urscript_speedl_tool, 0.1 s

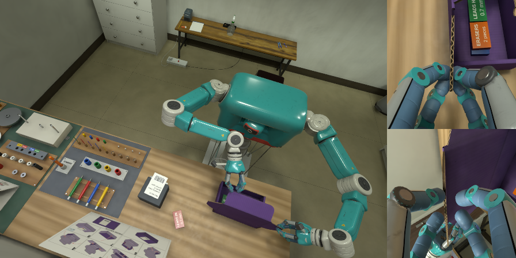R 243 823 214, 6 56 -82, 83 43 35, 20, tips 0 -18 122, 15 0 121, 0 15 121, -21 0 122. L 441 899 70, -65 71 26, -20 -49 85, 1, tips 0 7 122, 7 0 123, 0 -8 122, -7 0 122. Base. Camera 1077, 7 85 52, 100 -8 0

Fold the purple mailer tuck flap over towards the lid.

speedl(in_tool([0.070, -0.096, -0.032, -0.88, 0.27, 0.41]), a=5) # right
rq_move(189) # right
set_thumb([0.000, 0.000, 0.000]) # right
set_index([0.000, 0.000, 0.000]) # right
set_middle([0.000, 0.000, 0.000]) # right
set_ring([0.000, 0.000, 0.000]) # right
speedl(in_tool([0.000, 0.000, 0.000, 0.00, 0.00, 0.00]), a=5) # left
rq_move(255) # left
set_thumb([0.000, 0.000, 0.000]) # left
set_index([0.000, 0.000, 0.000]) # left
set_middle([0.000, 0.000, 0.000]) # left
set_ring([0.000, 0.000, 0.000]) # left
set_base([0.000, 0.000, 0.00])
